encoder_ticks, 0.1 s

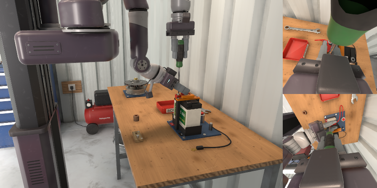R joints -29 19 30 98 -2 32 -58, 393 -14 300, 3 -1 -100, 100 -2 3, 30. L joints -50 34 76 68 52 -57 -2, 421 -14 156, 84 1 -54, 1 -100 -1, 21. Torso joints 879. Base. Camera 63 -733 395, 23 92 -31, 97 -24 -1
1723,2260,2391,3161,2020,2415,1389,30,1478,2438,2914,2824,2635,1403,2026,21,879,0,0,2048

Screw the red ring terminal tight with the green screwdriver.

1729,2276,2387,3147,2036,2425,1369,0,1478,2438,2913,2824,2635,1403,2026,21,879,0,0,2048
